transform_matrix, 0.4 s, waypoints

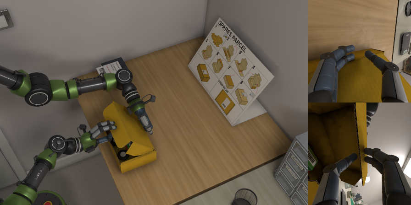R 537 0 918, 96 -3 27, -27 1 96, 14, tips 0 -14 144, 12 18 145, -12 18 145. L 683 -15 844, 21 -51 -83, -16 -86 49, 23, tips 0 21 145, 12 -20 146, -12 -19 146. Base. Camera 330 -824 2121, 26 57 -78, 91 -42 0
right matrix: 0.033 -0.267 0.963 0.537 0.999 0.010 -0.031 0.000 -0.001 0.964 0.267 0.918; gripper: 0.014; thumb: 0.000 -0.014 0.144; index: 0.012 0.018 0.145; middle: -0.012 0.018 0.145
left matrix: 0.964 -0.163 0.209 0.683 -0.034 -0.859 -0.511 -0.015 0.262 0.485 -0.834 0.844; gripper: 0.023; thumb: 0.000 0.021 0.145; index: 0.012 -0.020 0.146; middle: -0.012 -0.019 0.146
base: 0.000 0.000 0.000

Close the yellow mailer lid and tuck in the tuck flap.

right matrix: 0.038 0.066 0.997 0.489 0.999 -0.003 -0.037 0.001 0.001 0.998 -0.066 0.947; gripper: 0.046; thumb: 0.000 -0.028 0.145; index: 0.012 0.033 0.147; middle: -0.012 0.032 0.147
left matrix: 0.964 -0.150 0.218 0.683 -0.020 -0.863 -0.504 -0.015 0.264 0.482 -0.835 0.844; thumb: 0.000 0.020 0.145; middle: -0.012 -0.017 0.146
base: 0.000 0.000 0.001
